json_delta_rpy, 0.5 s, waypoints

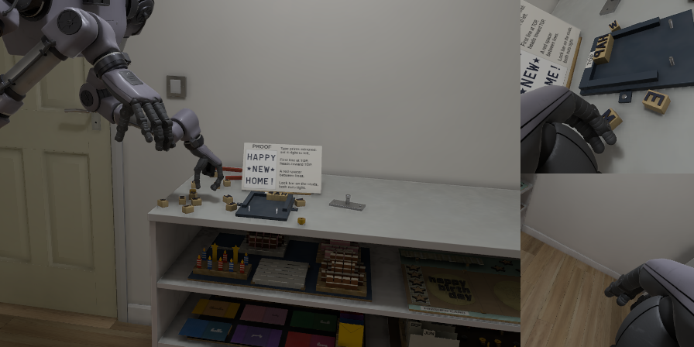R 430 -247 345, 0 0 -100, 100 0 0, 96, tips 15 -12 123, 26 105 124, 5 106 125, -16 106 122, -40 102 103. L 216 357 65, -10 -13 -99, -60 -79 17, 40, tips 15 -20 124, 23 -74 126, 5 -74 125, -11 -40 66, -27 -38 59. Base. Camera 1062 -1072 558, -40 88 -26, 90 42 4

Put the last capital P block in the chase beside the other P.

{"right": {"position": {"x": 0.3, "y": 0.1, "z": 0.2}, "rotation": {"roll": 0.0, "pitch": -0.1, "yaw": 0.0}}, "left": {"position": {"x": -23.5, "y": -18.6, "z": -14.6}, "rotation": {"roll": -3.0, "pitch": 1.8, "yaw": -7.2}, "thumb": {"thumb_x": 0.1, "thumb_y": -0.3, "thumb_z": 0.0}, "index": {"index_x": -0.2, "index_y": 0.4, "index_z": 0.0}, "middle": {"middle_x": 0.0, "middle_y": -0.1, "middle_z": 0.0}, "ring": {"ring_x": -0.2, "ring_y": -0.4, "ring_z": -0.4}, "little": {"little_x": -0.1, "little_y": -0.2, "little_z": -0.4}}, "base": {"forward": -0.2, "left": 0.1, "turn_left": 0.0}}
